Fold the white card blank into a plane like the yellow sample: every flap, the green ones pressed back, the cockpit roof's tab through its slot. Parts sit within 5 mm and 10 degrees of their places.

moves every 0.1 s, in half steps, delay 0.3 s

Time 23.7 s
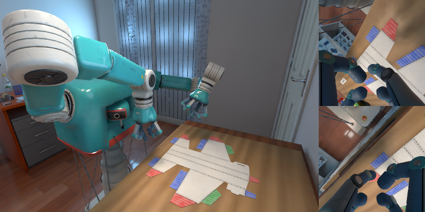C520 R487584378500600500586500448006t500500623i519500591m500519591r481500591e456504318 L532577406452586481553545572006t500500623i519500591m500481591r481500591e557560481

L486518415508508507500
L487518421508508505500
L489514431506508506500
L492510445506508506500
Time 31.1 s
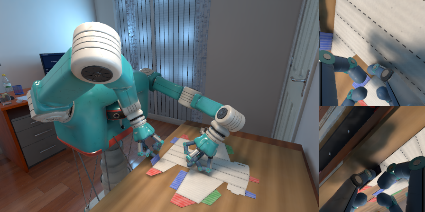C520 R494600377541588476576453456007t500499623i519500591m500519591r481500591e470506333 L527603367442581496558544568004t500498623i519500591m500481591r481500591e537563438

R502500498t500501500 L498508504
L500506504
L500502504
L500502506t500523508
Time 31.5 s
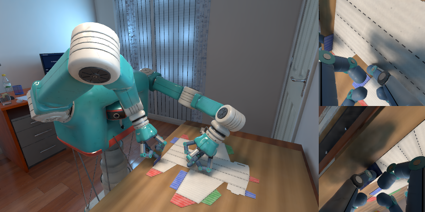C520 R496600376541588476576453456006t500501623i519500591m500519591r481500591e470506332 L527603367442581496558544568004t500499624i519500591m500481591r481500591e537563438

L500502506t500522507
hold
hold
Rt500499500 L502506504t500518505
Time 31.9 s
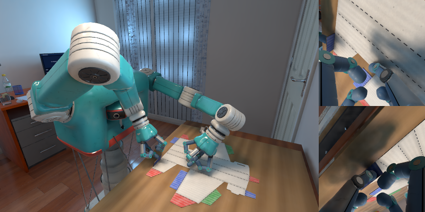C520 R496600375541588476577453456005t500501623i519500591m500519591r481500591e470506332 L527602367442581496558544569009t500503625i519500591m500481591r481500591e537562438

Lt500517505
Lt500515505
Lt500515505
hold
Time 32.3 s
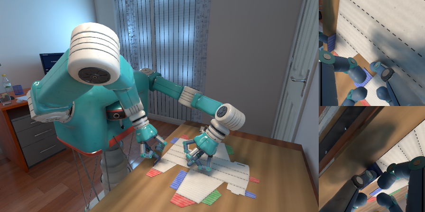C520 R496600375541588476576453456005t500501623i519500591m500519591r481500591e470506332 L527602367442581496558544569011t500505625i519500591m500481591r481500591e537562438

R494500506 L502500504t500514505
R485504513500502500500 L502492504t500513505
R479510519 L502486504t500511504
R477518516e520514523 L502480504t500508503
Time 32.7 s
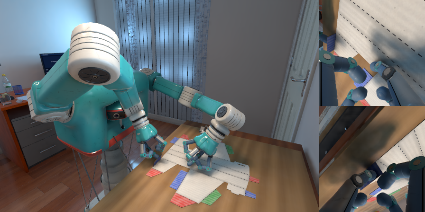C520 R496600375541588476576453456006t500500623i519500591m500519591r481500591e470507332 L527602367442581496558544569011t500505625i519500591m500481591r481500591e537562438

R487510519504500504500 L507482513t500504502
R504488526509500515500 L520492527t500493498e524498528
R521476542511500521500 L535500542t500488496
R532478558513500521500 L546504553t500487495
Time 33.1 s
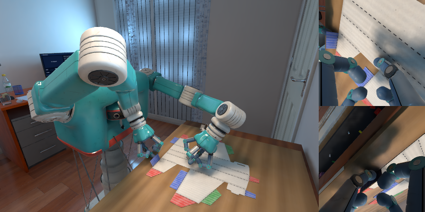C520 R492603379540589476576453455006t500500623i519500591m500519591r481500591e474509336 L528599367443582497558543569021t500516629i519500591m500481591r481500591e539561439

R537486571515500521500 L550504560t500491496
R541492577514500523500 L552504562
R541496577514500523500e531528538 L546504555
R539500573515500521500 L539502549
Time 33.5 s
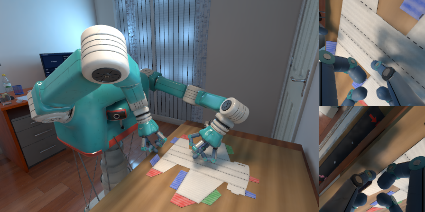C520 R497600389527595484582469452006t500500623i519500591m500519591r481500591e475508339 L536600377443582497558543569009t500504625i519500591m500481591r481500591e546563449

R536502565515500521500 L528500534
R528508554514500523500 L513500515
R520510535511500517500 L502504502
R509512517 L496510500
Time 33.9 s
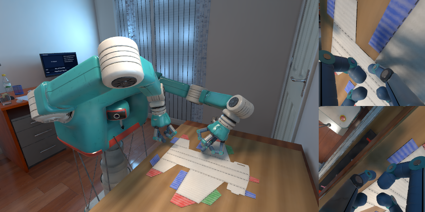C520 R505600405510599494585488449006t500500623i519500591m500519591r481500591e482516347 L546601388443582497558543569006t500501624i519500591m500481591r481500591e550564457

R502512504 L496514500
R498510500 L498516500
R498506498 L498514500
L498510500
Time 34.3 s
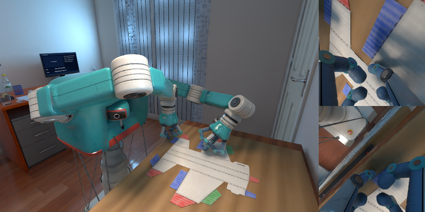C520 R509602412500600500586500449006t500500623i519500591m500519591r481500591e484521349 L546603389443582497558543569006t500500624i519500591m500481591r481500591e549565457

Lt500505503
Rt500498501 L498506500t500506504
Lt500507504
R502502496t500498502 Lt500508505
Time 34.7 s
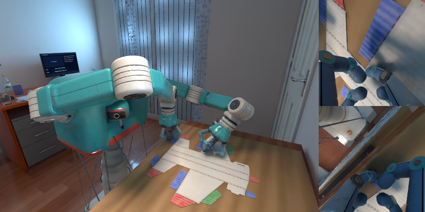C520 R508603412500600500586500449005t500501622i519500591m500519591r481500591e484522349 L547604389442582497558544569000t500494620i519500591m500481591r481500591e549566457

R507502492 Lt500509505
R515502489t500498502 Lt500510506
R521504483 Lt500511506
R521506483495498492500 Lt500512506
R513508489487500479500e499476522 Lt500512506
R504510494480500469500t500508496e497462540 Lt500513507
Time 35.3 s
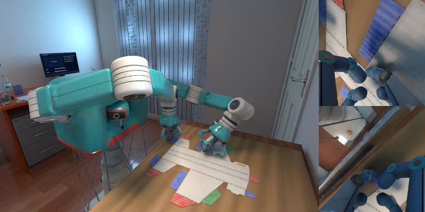C520 R510602411500600500586500449010t500496626i519500591m500519591r481500591e484522348 L546604389443582496558544569001t500495620i519500591m500481591r481500591e549566457

R500508498478500466500t500509496e497462548 Lt500514507
R498504500484500473500t500505497e497472542 Lt500515507
Rt500504497 Lt500516508
Rt500504497 Lt500516508
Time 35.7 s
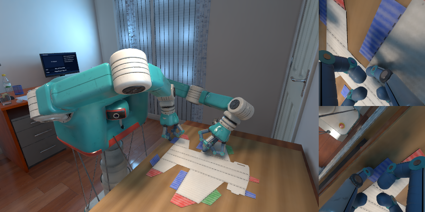C520 R511603410515598491585483451008t500498625i519500591m500519591r481500591e484515355 L546604389442582496558544569002t500496621i519500591m500481591r481500591e549566457

Rt500505497 Lt500517508
Lt500517508
Re502508494 Lt500518508
Re507528480
Rt500506497e512548473 Lt500519509
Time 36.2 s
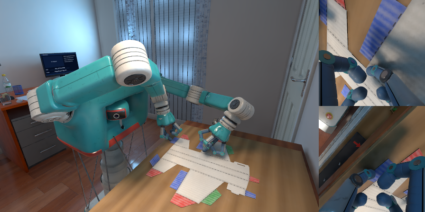C520 R511603410523596487583473452008t500499624i519500591m500519591r481500591e483513357 L546604389442582496558544569003t500497621i519500591m500481591r481500591e549565457

R504500494e512554473
R504500494496502498500e510550475 Lt500520509
R500498496491502487500e506524496
R498496498486500477500
